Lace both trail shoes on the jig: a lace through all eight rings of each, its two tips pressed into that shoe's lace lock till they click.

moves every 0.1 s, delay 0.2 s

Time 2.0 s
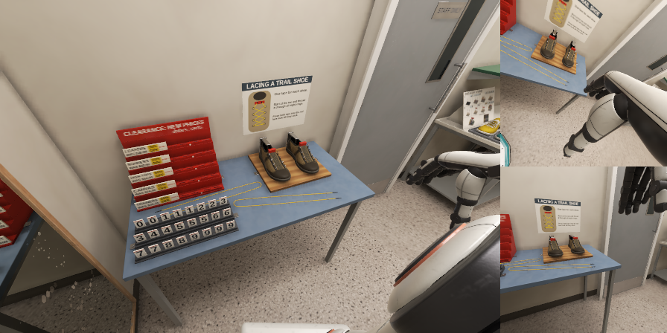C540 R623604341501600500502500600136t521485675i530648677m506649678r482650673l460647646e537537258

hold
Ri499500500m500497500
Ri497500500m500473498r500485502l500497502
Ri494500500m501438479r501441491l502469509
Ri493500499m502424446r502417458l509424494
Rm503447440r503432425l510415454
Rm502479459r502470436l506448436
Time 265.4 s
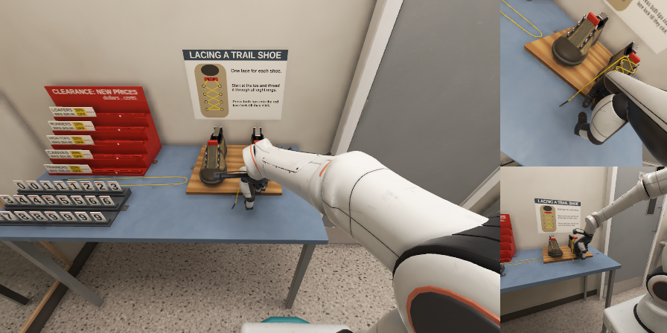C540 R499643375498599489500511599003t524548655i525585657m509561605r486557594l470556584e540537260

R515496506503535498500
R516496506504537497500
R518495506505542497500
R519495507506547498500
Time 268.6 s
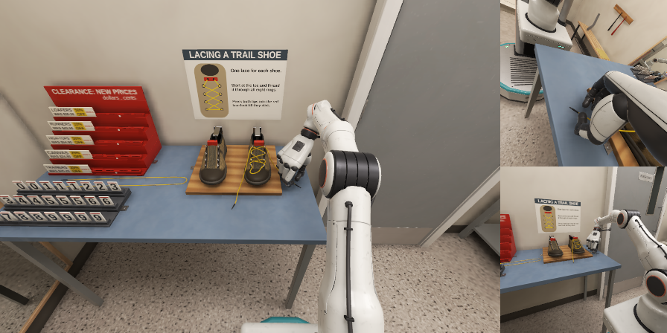C540 R546647403500600499428499430003t524548655i525585657m509561605r486557594l470556584e551572329

R503501498501501500500
R506503497500502500500
R506504498
R502505499
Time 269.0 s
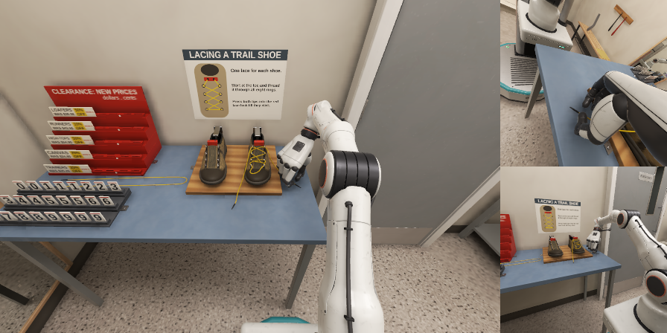C540 R547647402500600500428500431003t524548655i525585657m509561605r486557594l470556584e552572328

R500505499
R500505499
R500503499
R500501499501500500500
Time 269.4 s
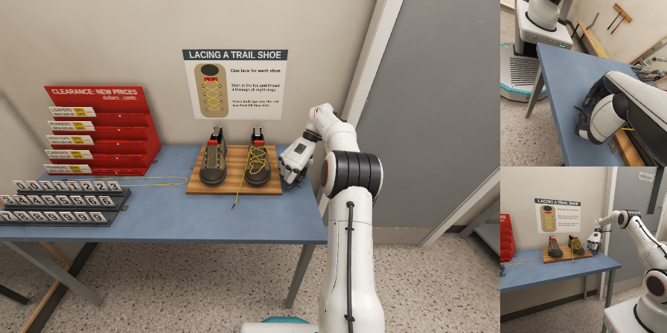C540 R548650402500600499427499431003t524548655i525585656m509561605r486557594l470556584e552572328

hold
hold
hold
Rt500504500i500496501
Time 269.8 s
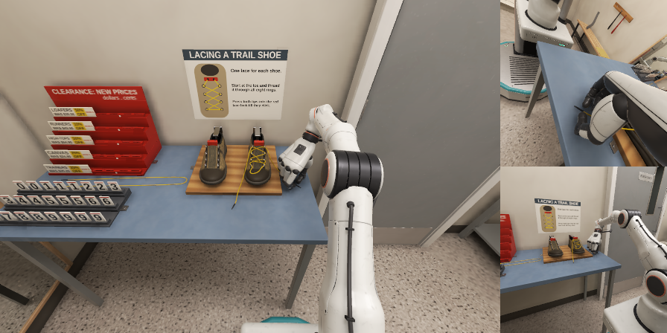C540 R548650402500600500427500431003t524548654i526585656m509561605r486557594l470556584e552572328

hold
Rt500504500i500496501
R501502500t500503500i500496501
Rt500503500i501496501
Rt500503500i501496501
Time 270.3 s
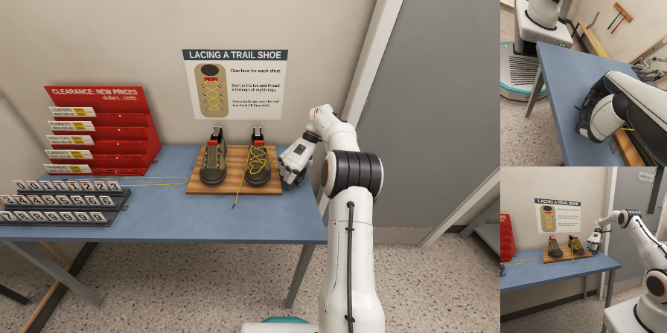C540 R547650402500600500427500431000t525553655i526580656m509561605r486557594l470556584e552572328

Rt500504500i500496501
Rt500504500i500497501
Rt500504500
Rt501506496i501494497m500500498r500500498l500500499
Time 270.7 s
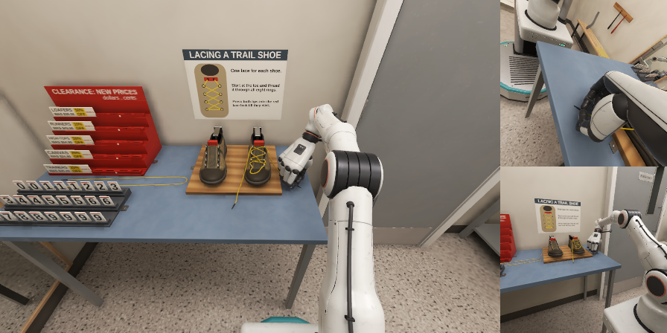C540 R547650402500600500427500431000t524556655i527575656m509561605r486557594l470556584e552572328

R501502499t502514492i502486492m500500495r500500496l500500496
Rt503520488i504481488r500500496l501500496
Rm500500495r500500496l501501496
Rt502519489m500500496r500500496l501501496
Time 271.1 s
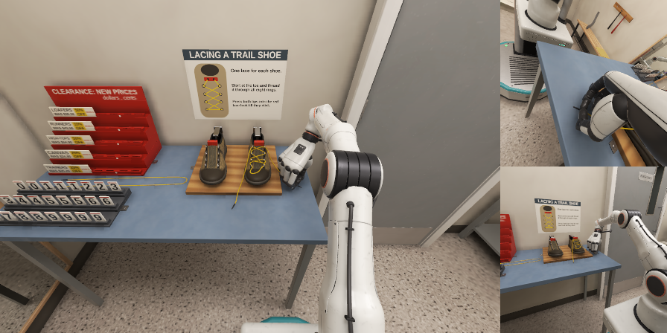C540 R548650402500600500427500431000t525557654i530574656m509562601r486557590l470556581e552572328

Rm500500496r500501496
Rm500500496r500501496l500501497
Rm500500496r500501496l500501497
Rm500500496r500501496l500501497
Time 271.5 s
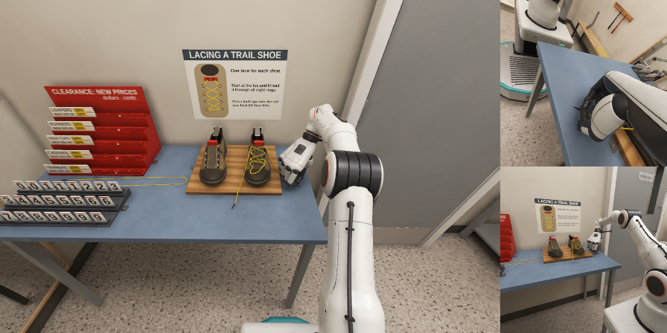C540 R548650402500600500427500431000t523557654i526575656m509562596r486557585l470557577e552572328

Rm500500496l500501497
Rm500501497r499502498
R500500500
R500497500m500502498r499502498l500501499
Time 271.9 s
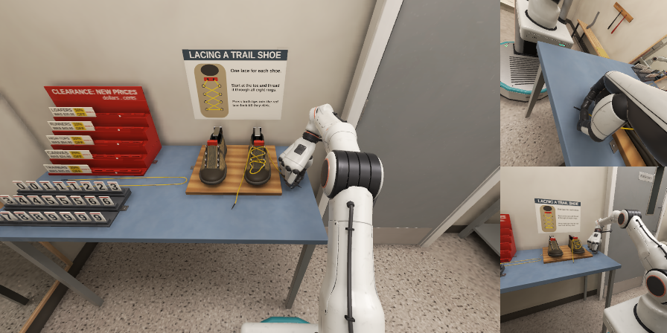C540 R548650402500600500427500431000t523557654i526575656m509562591r486559581l469559573e552572328

R501491498
R503485496
R503486495
hold
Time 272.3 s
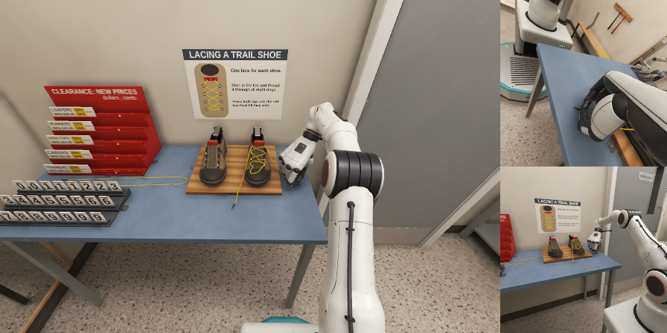C540 R548646402500600500427500431000t523558654i526575657m509564589r486560580l469560572e552571327

R500498499
hold
hold
hold
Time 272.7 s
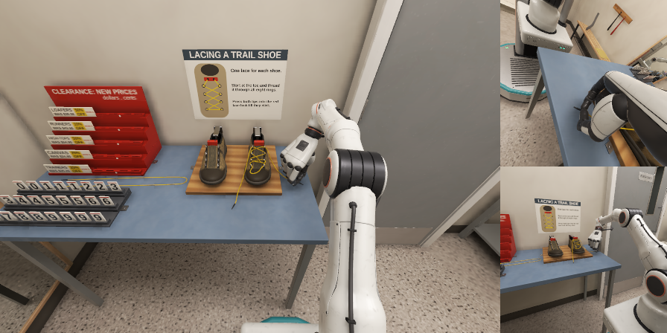C540 R549645401500600500427500431000t523558654i526575657m509564589r486560580l469560572e552570327

R496493497502485498500
R491487494505468496500
R486482492506459494500
R486481490506455493500
R486480490506452493500
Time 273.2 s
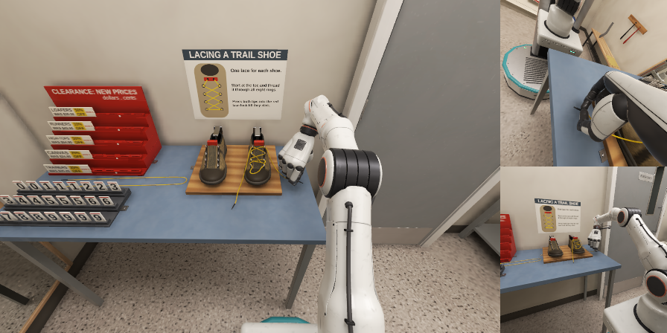C540 R546641400503600506452506412000t523558654i526575657m509564589r486560580l469560572e545567325

R487480490505452493500
R487480490505451493500
R488480491504452493500
R489479492502453492500
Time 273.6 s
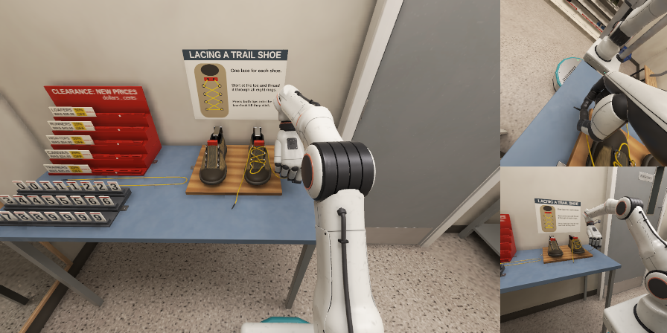C540 R540632397503598519524518404000t523558654i526575657m509564589r486560580l469560572e535554311

R489478492500451492500
R489479492499451492500
R490479493498453491500
R490478494497452490500
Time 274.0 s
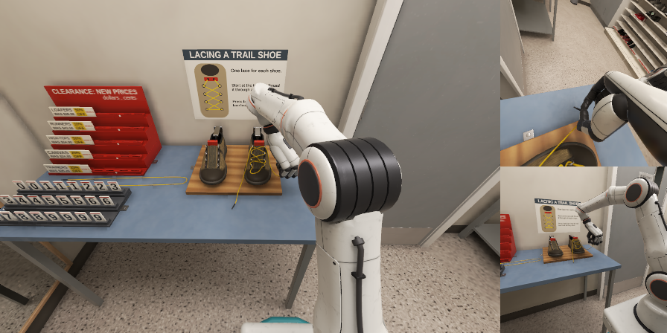C540 R535624395498598522583514446000t523558654i526575657m509564589r486560580l469560572e531544293

R489479495497453490500
R489481498496458489500
R490482501495462487500
R490485505494467484500
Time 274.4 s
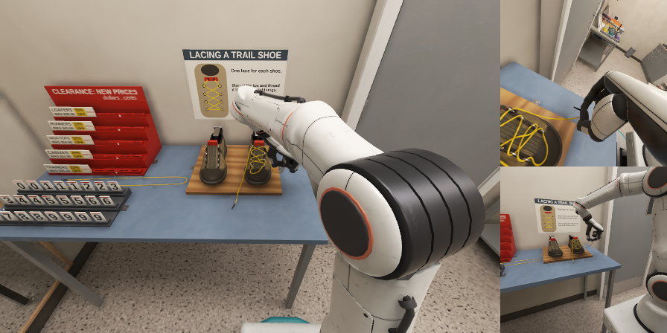C540 R530615393499599515599499515000t523558654i526575657m509564589r486560580l469560572e534539276

R490486509494470481500
R490488513493474477500
R491490516493477473500
R489492521493477468500
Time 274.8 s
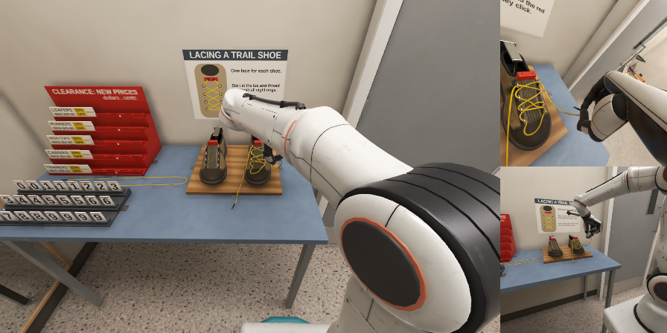C540 R527608396521597508577478561000t523558654i526575657m509564589r486560580l469560572e533539274

R488492524492475463500
R489492525492474460500
R490493525492474459500
R492494524492474459500
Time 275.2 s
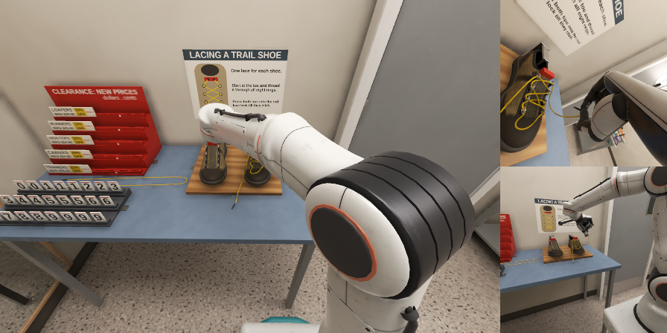C540 R524603405564576512533459585000t523558654i526575657m509564589r486560580l469560572e527541281

R493494523492474460500
R495494521492475463500
R496496521493477465500
R495501522495483476500
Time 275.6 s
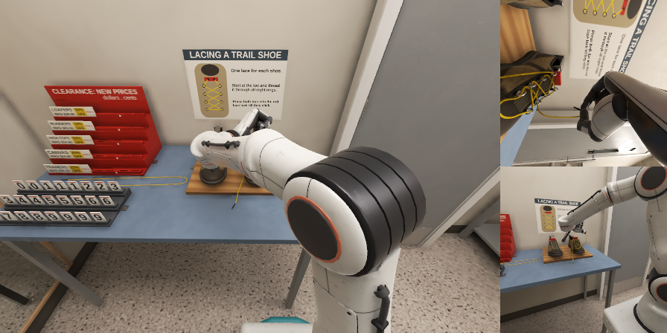C540 R521597417589530535474470592000t523558654i526575657m509564589r486560580l469560572e525542284

R492507524497489485500
R491511525499495493500
R489515525
R492516517
